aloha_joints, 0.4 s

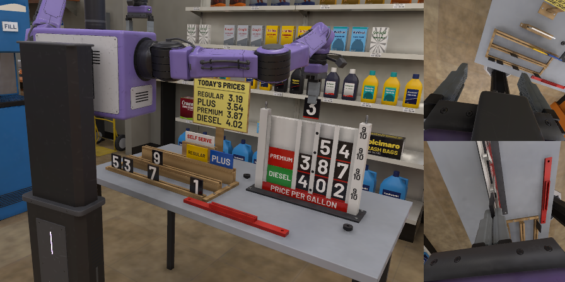R joints 98 87 96 81 -45 -130 -38, 436 -596 374, 0 0 -100, -98 18 0, 5. L joints 153 16 33 72 10 -112 61, 530 180 564, 0 0 -100, 0 -100 0, 94. Torso joints 821. Base. Camera -872 -810 558, 88 39 -26, 42 -91 4
[2.668, 0.272, 0.581, 1.258, 0.167, -1.947, 1.069, 1.00, 1.706, 1.515, 1.675, 1.419, -0.780, -2.272, -0.669, 0.06, 0.821, 0.000, 0.000, 0.000]

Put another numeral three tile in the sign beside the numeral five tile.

[2.668, 0.271, 0.581, 1.258, 0.167, -1.948, 1.069, 1.00, 1.674, 1.528, 1.646, 1.435, -0.832, -2.174, -0.725, 0.06, 0.821, 0.000, 0.000, 0.000]
